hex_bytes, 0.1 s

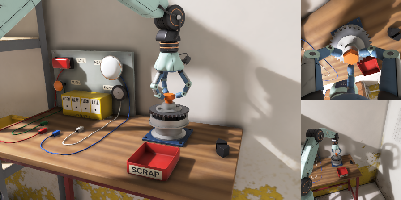R 59 226 814, 0 100 -1, 21 -1 -98, 45, tips 0 -30 132, 27 15 133, -27 15 133. Camera 365, 0 28 96, 100 1 0

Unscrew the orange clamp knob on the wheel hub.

8008008007EE807A60DFE8008008008008008008147FC801
